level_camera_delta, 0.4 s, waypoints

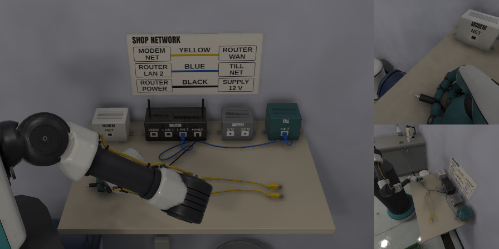R -300 983 1028, -46 88 -9, -19 0 98, 0, tips 18 36 106, 19 56 108, 6 43 66, -10 41 59, -21 41 53. Base. Camera 994, -1 59 81, 100 2 0

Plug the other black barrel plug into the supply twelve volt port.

R499486501t501506497i500494497m500501497r500501498l500501498 B500500500
